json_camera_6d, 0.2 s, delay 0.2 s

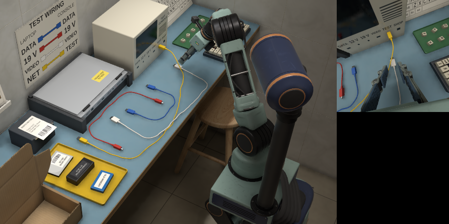R 73 -230 2236, -44 43 79, 58 -53 61, 35. Base. Camera 1412, 4 -74 -68
{"arm": {"position": [0.073, -0.230, 2.236], "rotation": [-0.683, -0.731, 0.013, 0.583, -0.534, 0.612], "gripper": 0.035}, "base": [0.000, 0.000, 0.000]}

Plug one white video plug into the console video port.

{"arm": {"position": [0.073, -0.228, 2.238], "rotation": [-0.685, -0.728, 0.017, 0.583, -0.535, 0.612], "gripper": 0.035}, "base": [0.000, 0.000, 0.000]}
